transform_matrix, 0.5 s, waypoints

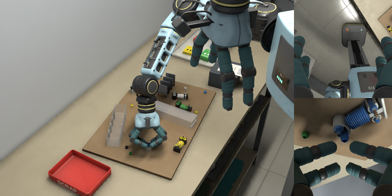R 444 -239 44, 8 40 -91, -97 26 2, 15, tips 19 -15 108, 19 16 108, -19 12 107, -19 -12 107. L 463 196 634, 0 0 -100, 0 -100 0, 112, tips 19 66 131, 19 -66 131, -19 -66 131, -19 66 131. Base. Camera 766 705 1040, -25 -75 -61, -95 32 0
right matrix: -0.243 -0.966 0.083 0.444 -0.881 0.256 0.397 -0.239 -0.405 0.023 -0.914 0.044; gripper: 0.015; thumb: 0.019 -0.015 0.108; index: 0.019 0.016 0.108; middle: -0.019 0.012 0.107; ring: -0.019 -0.012 0.107
left matrix: 1.000 0.000 0.000 0.463 0.000 -1.000 0.002 0.196 0.000 -0.002 -1.000 0.634; gripper: 0.112; thumb: 0.019 0.066 0.131; index: 0.019 -0.066 0.131; middle: -0.019 -0.066 0.131; ring: -0.019 0.066 0.131
base: 0.000 0.000 0.000

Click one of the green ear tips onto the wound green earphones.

right matrix: -0.833 -0.538 0.127 0.478 -0.512 0.838 0.188 -0.250 -0.208 0.091 -0.974 0.048; gripper: 0.017; thumb: 0.019 -0.017 0.109; index: 0.019 0.016 0.109; middle: -0.019 0.017 0.109; ring: -0.019 -0.017 0.109
left matrix: 1.000 0.000 0.001 0.462 0.000 -1.000 0.001 0.197 0.001 -0.001 -1.000 0.635
base: 0.000 0.000 0.001
